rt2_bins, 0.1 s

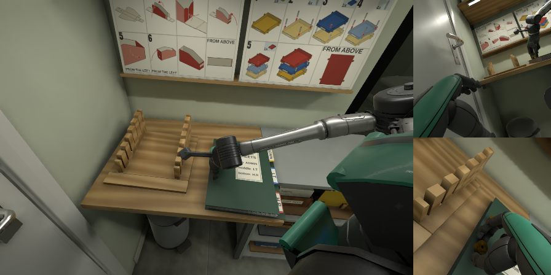R 391 -340 864, -1 0 -100, 79 -61 0, 26, tips 16 28 124, 23 68 125, 6 70 125, -10 40 65, -22 39 59. L 218 199 780, 44 -68 -59, -62 25 -75, 96, tips 15 12 123, 21 -106 124, 4 -106 125, -13 -107 122, -28 -104 102. Base. Head -38 36. Camera 104 -54 1354, 59 -49 -64, -61 -79 5

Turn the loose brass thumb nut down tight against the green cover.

0 128 128 127 128 129 164 174 127 126 128 128 129 128 128 128 128 128 128 128 128 128 128 128 128 128 128 128 128 0 128 128 128 128 128 128 128 128 128 128 128 128 128 128 128 128 128 128 128 128
